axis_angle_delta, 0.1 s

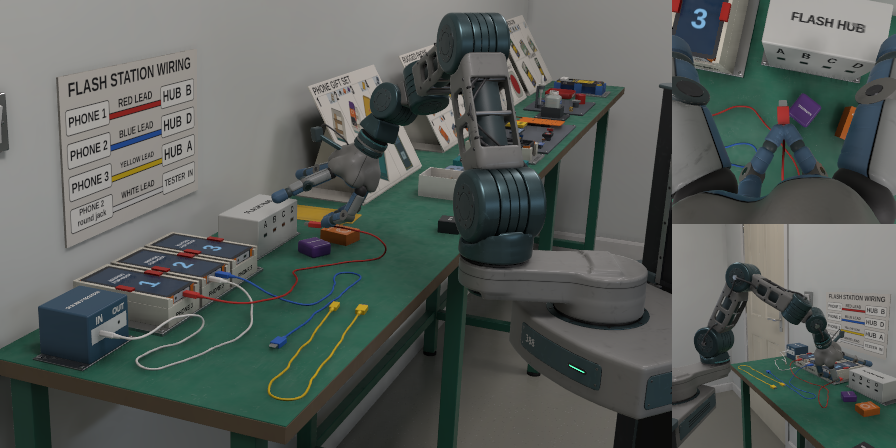R 267 -539 87, 38 -30 -88, -93 -15 -35, 116, tips 0 -126 136, 128 0 134, 0 9 154, -9 0 153. Base. Camera 1118 1113 645, -45 -84 -29, -89 46 3

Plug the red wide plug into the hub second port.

position: 1.2 -2.8 -1.5; rotation: 0.12 0.17 -0.98 8.7; gripper: 10.1; thumb: 0.0 0.1 0.0; index: 0.0 0.0 0.0; middle: -0.1 -0.9 -0.5; ring: 1.1 0.0 -0.7
base: 0.0 0.0 0.0
